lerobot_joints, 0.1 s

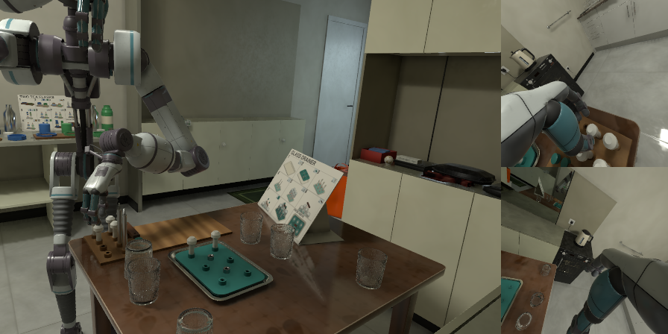R joints 107 13 -63 96 57 -108 70, 683 123 621, 0 0 -100, 100 0 0, 119, tips 21 -14 152, 30 130 154, 6 130 155. L joints 16 33 -32 133 14 -81 27, 465 96 108, -2 1 -100, -94 33 2, 42, tips 22 -27 153, 34 -89 154, 9 -89 154. Torso joints 538. Base. Camera 1634 207 572, -92 31 -24, 30 95 7
{"right_j1.pos": 106.8, "right_j2.pos": 12.9, "right_j3.pos": -63.5, "right_j4.pos": 96.4, "right_j5.pos": 57.2, "right_j6.pos": -108.5, "right_j7.pos": 70.1, "right_grip.pos": 100, "right_thumb_x.pos": 21.3, "right_thumb_y.pos": -13.6, "right_thumb_z.pos": 151.9, "right_index_x.pos": 30.0, "right_index_y.pos": 129.6, "right_index_z.pos": 153.6, "right_middle_x.pos": 5.7, "right_middle_y.pos": 130.3, "right_middle_z.pos": 154.5, "left_j1.pos": 16.2, "left_j2.pos": 32.9, "left_j3.pos": -32.0, "left_j4.pos": 132.9, "left_j5.pos": 14.4, "left_j6.pos": -81.2, "left_j7.pos": 27.4, "left_grip.pos": 35, "left_thumb_x.pos": 21.7, "left_thumb_y.pos": -27.0, "left_thumb_z.pos": 152.7, "left_index_x.pos": 33.9, "left_index_y.pos": -89.3, "left_index_z.pos": 154.4, "left_middle_x.pos": 9.0, "left_middle_y.pos": -89.3, "left_middle_z.pos": 154.5, "t1.pos": 537.6, "forward.pos": 0.0, "left.pos": 0.0, "turn_left.pos": 0.0}

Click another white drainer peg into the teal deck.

{"right_j1.pos": 106.8, "right_j2.pos": 12.9, "right_j3.pos": -63.5, "right_j4.pos": 96.4, "right_j5.pos": 57.2, "right_j6.pos": -108.5, "right_j7.pos": 70.1, "right_grip.pos": 100, "right_thumb_x.pos": 21.2, "right_thumb_y.pos": -13.5, "right_thumb_z.pos": 151.9, "right_index_x.pos": 30.0, "right_index_y.pos": 129.5, "right_index_z.pos": 153.6, "right_middle_x.pos": 5.7, "right_middle_y.pos": 130.2, "right_middle_z.pos": 154.5, "left_j1.pos": 14.9, "left_j2.pos": 33.0, "left_j3.pos": -32.2, "left_j4.pos": 131.4, "left_j5.pos": 13.4, "left_j6.pos": -78.3, "left_j7.pos": 27.3, "left_grip.pos": 35, "left_thumb_x.pos": 21.6, "left_thumb_y.pos": -27.1, "left_thumb_z.pos": 152.7, "left_index_x.pos": 33.8, "left_index_y.pos": -89.7, "left_index_z.pos": 154.4, "left_middle_x.pos": 9.1, "left_middle_y.pos": -88.9, "left_middle_z.pos": 154.5, "t1.pos": 537.6, "forward.pos": 0.0, "left.pos": 0.0, "turn_left.pos": 0.0}
